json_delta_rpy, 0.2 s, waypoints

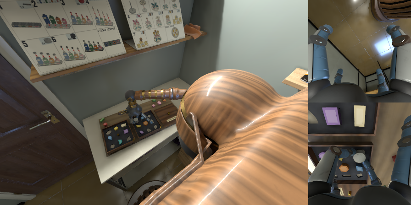R 578 -350 53, 0 0 -100, 43 -90 0, 37, tips 0 -29 179, 142 0 161, 0 28 179, -143 0 160. L 89 613 264, 0 0 -100, 0 -100 0, 195, tips 0 110 179, 110 0 179, 0 -110 179, -110 0 179. Base. Head -47 47. Camera 90 -58 855, 46 -50 -73, -73 -68 0

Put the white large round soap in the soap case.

{"right": {"position": {"x": 0.3, "y": -0.6, "z": -3.7}, "grip": 0.18, "thumb": {"thumb_x": 0.0, "thumb_y": 1.3, "thumb_z": -0.6}, "index": {"index_x": -0.1, "index_y": 0.0, "index_z": -0.3}, "middle": {"middle_x": 0.0, "middle_y": -2.5, "middle_z": -1.2}, "ring": {"ring_x": 0.5, "ring_y": 0.0, "ring_z": 0.6}}, "left": {"rotation": {"roll": 0.0, "pitch": 0.1, "yaw": 0.0}}, "head": {"pan": 0.1, "tilt": 0.0}}
